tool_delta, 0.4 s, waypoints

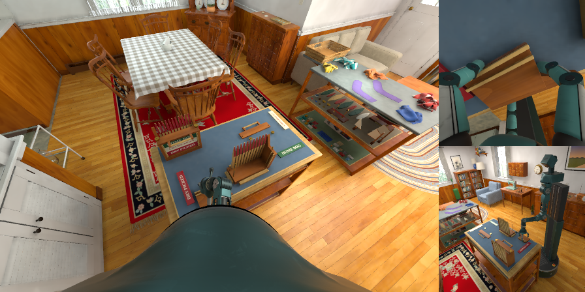R -46 841 284, 0 100 0, 83 0 -56, 104, tips 0 -63 153, 49 28 153, -53 30 152. Base. Camera 1726, 0 81 59, 100 0 0

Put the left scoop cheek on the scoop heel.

R506493471502506493485t500515500i485491499m520486499 B500500500
